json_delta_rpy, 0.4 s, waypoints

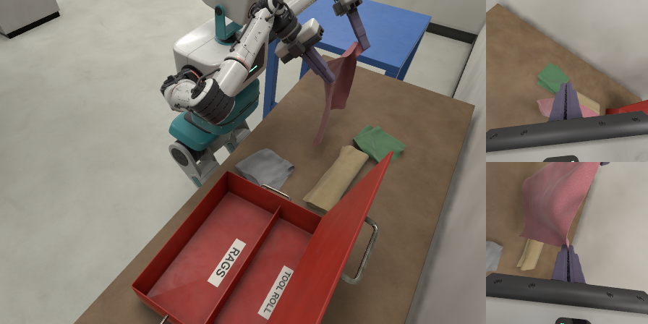R 436 -6 336, 67 27 -69, 66 20 72, 2. L 449 222 336, 68 -17 -71, 40 -73 55, 2. Base. Camera 704 -803 904, -38 53 -76, 81 59 1

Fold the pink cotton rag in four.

{"right": {"position": {"x": 6.1, "y": -3.1, "z": -5.4}, "rotation": {"roll": -2.7, "pitch": 0.5, "yaw": 0.5}, "grip": 0.00}, "left": {"position": {"x": 6.8, "y": 0.3, "z": -5.3}, "rotation": {"roll": 0.4, "pitch": 1.1, "yaw": 0.0}}, "base": {"forward": -0.1, "left": 0.0, "turn_left": 0.0}}
